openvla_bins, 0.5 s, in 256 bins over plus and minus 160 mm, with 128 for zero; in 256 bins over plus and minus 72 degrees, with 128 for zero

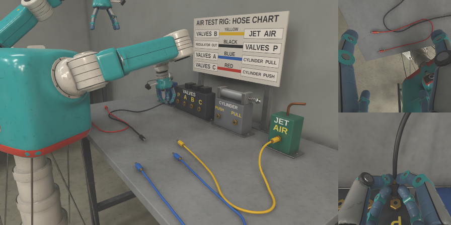R -10 -54 1207, 15 90 41, 20 -44 88, 13, tips 0 -11 121, 11 0 122, 0 15 122, -16 0 123. L -285 -376 1075, 1 95 31, 90 13 -42, 126, tips 0 73 123, 73 0 123, 0 -73 123, -73 0 123. Base. Camera 385, -1 -95 -31

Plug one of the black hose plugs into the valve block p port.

139 127 137 128 128 127 0 128 128 128 128 128 128 128 128 128 128 128 128 128 128 128 128 128 128 255 128 128 128 128 128 128 128 128 128 128 128 128 128 128 128
